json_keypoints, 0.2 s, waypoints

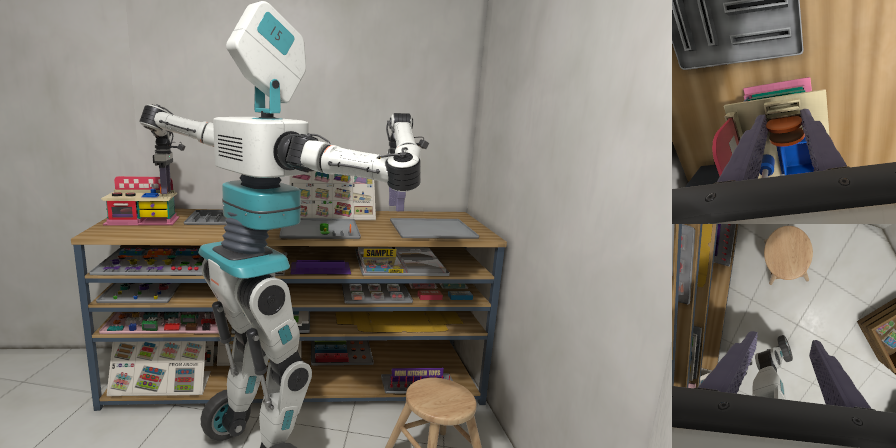R 352 -328 240, 0 0 -100, -48 -88 0, 70. L -21 744 150, 0 -1 -100, -56 -83 1, 44. Base. Camera -737 -1365 565, 61 75 -26, 78 -62 2
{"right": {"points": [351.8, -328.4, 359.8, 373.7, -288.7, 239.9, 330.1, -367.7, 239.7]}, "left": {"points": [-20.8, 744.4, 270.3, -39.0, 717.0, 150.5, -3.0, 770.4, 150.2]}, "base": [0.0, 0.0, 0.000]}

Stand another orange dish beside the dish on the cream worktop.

{"right": {"points": [351.7, -328.5, 359.8, 373.6, -288.8, 239.9, 330.1, -367.8, 239.7]}, "left": {"points": [-21.0, 744.4, 270.5, -43.7, 710.4, 150.7, 1.4, 777.1, 150.3]}}
